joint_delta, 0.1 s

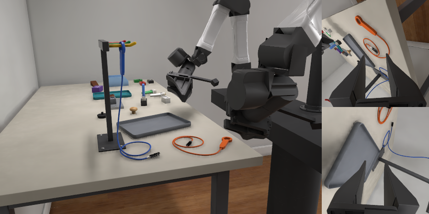R joints -4 5 150 -22 41 46, 370 -174 93, 53 72 -45, 15 44 88, 32. L joints -9 8 127 41 39 -19, 320 218 93, 17 -76 -63, 28 65 -70, 36. Camera 643 805 331, -18 -95 -26, -98 19 -3

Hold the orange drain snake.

R532505470531522451500 L533508481512511446500
